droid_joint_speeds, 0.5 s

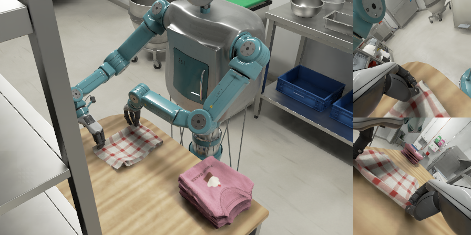R joints 46 21 -36 63 81 -77 -77, 513 -132 828, 0 14 -99, 0 99 14, 1, tips 16 42 122, 20 58 125, 4 58 125. L joints 47 -1 -75 87 46 -71 -13, 324 -139 829, 0 14 -99, 0 99 14, 0, tips 17 -42 123, 23 -57 125, 4 -56 124. Torso joints 335. Base. Camera 1019 901 1848, -53 -58 -62, -74 67 0

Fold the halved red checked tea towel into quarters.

[0.01, 0.08, 0.04, -0.04, 0.06, -0.07, -0.08, 1.00, 0.000, 0.000, 0.000, 0.000, 0.000, 0.000, 0.000, 0.000, 0.000, 0.15, -0.13, -0.14, -0.19, 0.10, 0.12, 0.08, 1.00, 0.000, 0.000, 0.000, 0.000, 0.000, 0.000, 0.000, 0.000, 0.000, 0.000, 0.000, 0.000, 0.000]
